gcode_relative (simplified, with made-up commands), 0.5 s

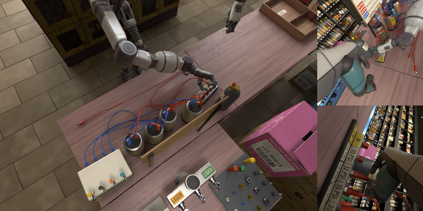R 964 113 104, 91 -37 -16, 39 91 13, 9, tips 24 38 133, 27 79 135, 8 55 92. L 738 385 323, 0 0 -100, -75 66 0, 11, tips 24 -36 133, 26 -80 135, 9 -55 93. Base. Camera 1219 -566 1184, -31 27 -91, 58 81 4

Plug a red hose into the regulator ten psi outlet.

T1 G91 G1 X-59.8 Y24.0 Z25.0 A0.0 B0.0 C0.0 S10.6
T1 M100 (thumb) -0.2 1.1 -0.2
T1 M100 (index) -1.1 0.4 0.0
T2 G91 G1 X0.0 Y0.0 Z0.0 A0.0 B0.0 C0.0 S10.5
